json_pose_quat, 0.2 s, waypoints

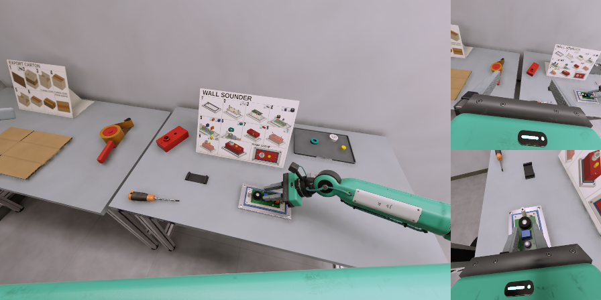R 453 -174 64, 20 74 -64, 96 -26 0, 31. L 442 456 474, 83 -25 -50, -30 -95 -2, 110. Base. Head -2 49. Camera 132 -3 684, 66 -3 -75, -4 -100 0
{"right": {"position": [0.453, -0.174, 0.064], "rotation": [0.259, -0.721, -0.549, -0.336], "gripper": 0.031}, "left": {"position": [0.442, 0.456, 0.474], "rotation": [0.066, 0.855, -0.136, 0.496], "gripper": 0.110}, "base": [0.000, 0.000, 0.000], "head": [-0.040, 0.849]}

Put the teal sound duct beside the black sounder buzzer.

{"right": {"position": [0.478, -0.200, 0.088], "rotation": [0.248, -0.737, -0.526, -0.343], "gripper": 0.055}, "head": [-0.041, 0.849]}
